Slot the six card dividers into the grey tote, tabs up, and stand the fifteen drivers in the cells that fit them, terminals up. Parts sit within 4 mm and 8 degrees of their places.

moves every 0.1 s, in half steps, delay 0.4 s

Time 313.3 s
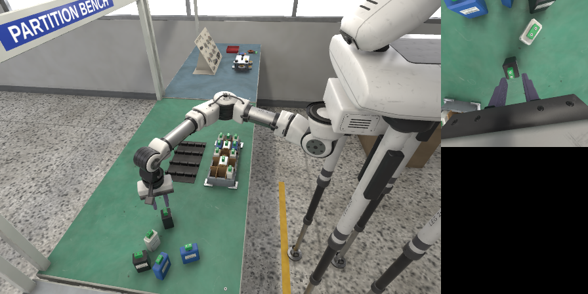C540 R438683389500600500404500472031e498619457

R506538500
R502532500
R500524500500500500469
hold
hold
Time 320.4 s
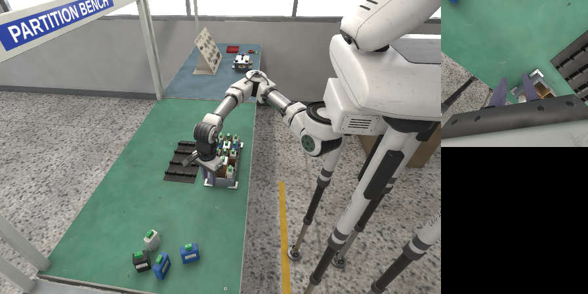C540 R478678409501600501430500572031e520613484

R460500365500536502500e431506382
R465504379500528502500
R469510399500522502500
R478520429500514502500
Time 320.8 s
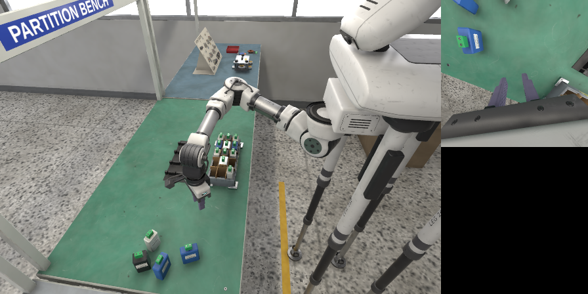C540 R469679377501600500458500591031e502611461

R485526458498508502500
R493520482
hold
R500500500500500500500
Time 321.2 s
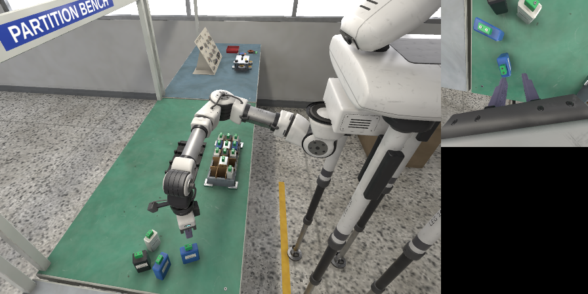C540 R463680356500600501474499596031e492613441

hold
hold
R508510504500498500500
R516522506500496500500
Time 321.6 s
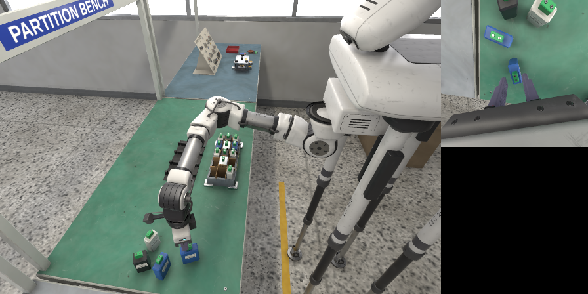C540 R463683353500600500475500597031e492615439

R516532504
R508536502
R502532500
R500524500500500500469
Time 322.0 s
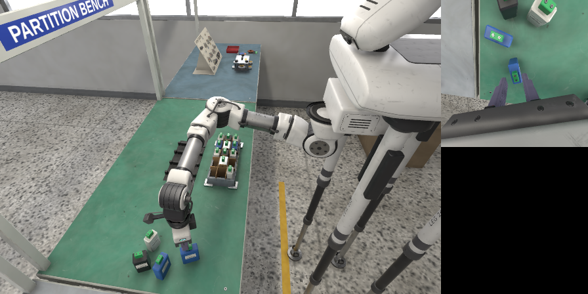C540 R464684354500600500474500597031e492616439

hold
hold
R500500500
hold
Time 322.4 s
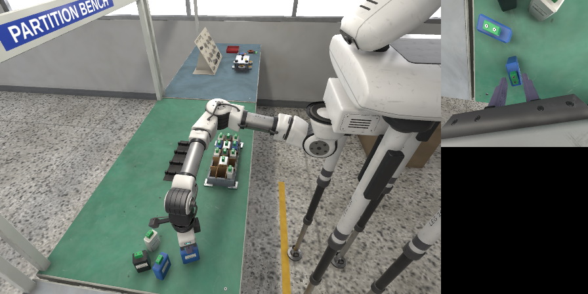C540 R465691354500600500473500596031e491619440

hold
R500496500
R500478500
R500454500
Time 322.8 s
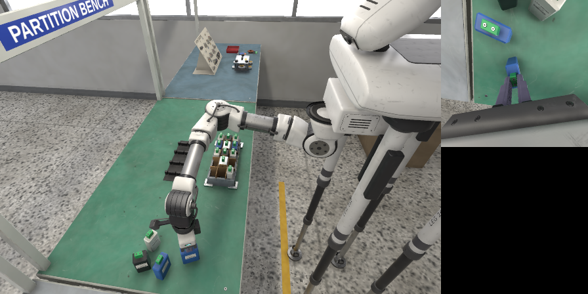C540 R465692354500600500473500596012e491619440

R500424500
R502404504
R507392522500496500500
R517396544500490500500
R530424581500480500500
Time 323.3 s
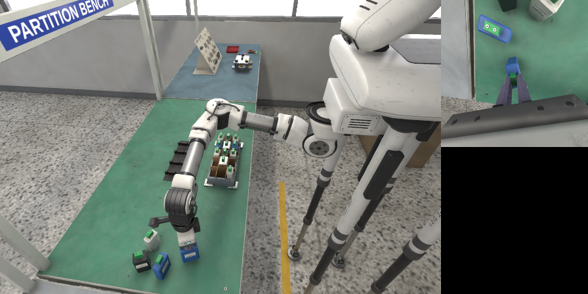C540 R465686354500600500473500596012e492615440

R539458609500472500500e549488603
R547486625502464498500e559506618
R549498627502460498500e567516616
R549500627502456498500
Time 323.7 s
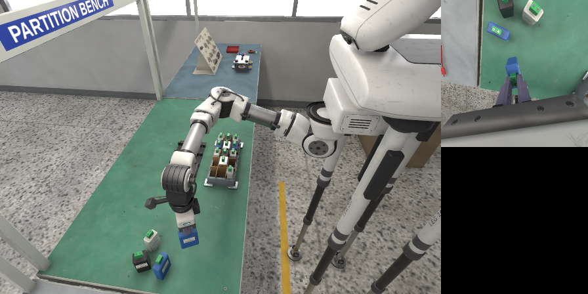C540 R467665360500600500469500595012e497605449

R548500629500454498500
R548500629500452498500
R548502629500452500500
R549502627500452500500
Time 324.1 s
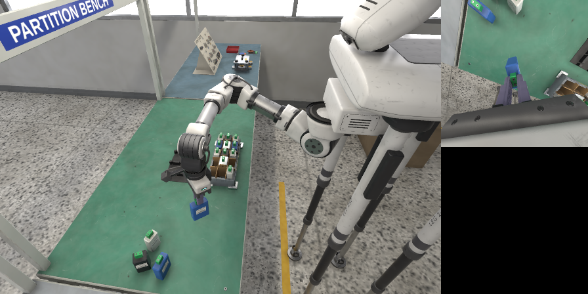C540 R477662385500600500446500584012e511607472

R551500627500454498500
R549500627502454498500
R548502629502456498500e639514554
R547502627500460500500e643508540
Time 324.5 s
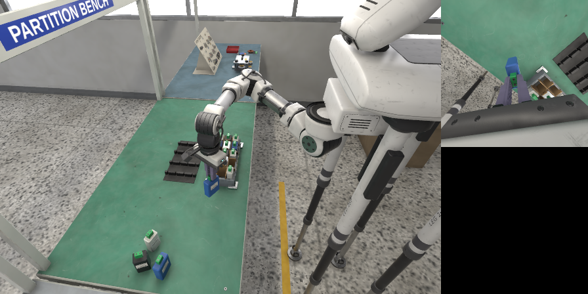C540 R487662414499600500419500559012e533613492

R547502623500464500500e643502528
R539512605500472500500e620498513
R532526583502480498500e590504506
R519538549502488498500
